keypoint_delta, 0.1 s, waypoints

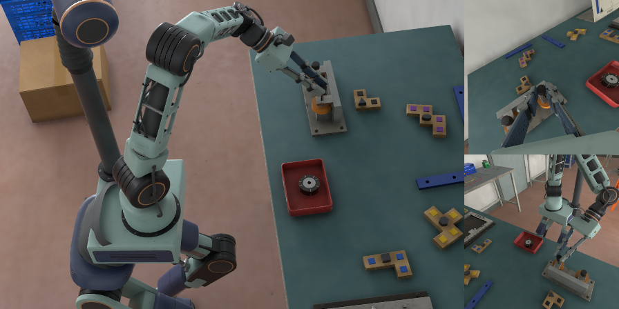R 113 1497 1345, 72 66 -23, -30 0 -95, 21. Base. Camera 2455, -6 80 60, 100 7 0

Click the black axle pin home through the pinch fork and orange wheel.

R501521498491503484504503524 B499500500
